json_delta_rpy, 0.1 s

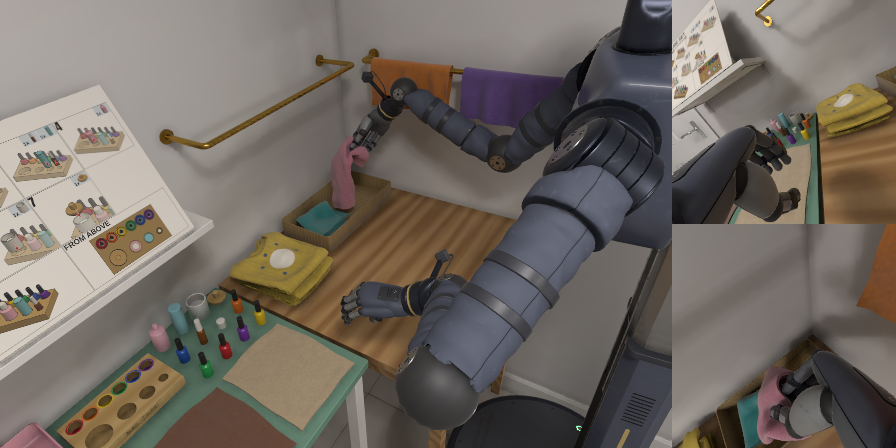R 691 -287 247, 40 62 -68, 51 -76 -39, 0, tips 16 32 124, 21 48 125, 4 46 125, -13 47 122, -27 49 109. L 426 207 133, 45 -7 -89, -88 -23 -42, 32, tips 15 -24 124, 21 -70 126, 4 -70 125, -13 -71 122, -28 -73 109. Base. Camera 95 819 858, 43 -70 -58, -88 -47 -8

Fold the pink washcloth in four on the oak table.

{"right": {"position": {"x": -2.2, "y": 4.4, "z": 8.7}, "rotation": {"roll": 1.1, "pitch": -0.9, "yaw": 0.1}}}
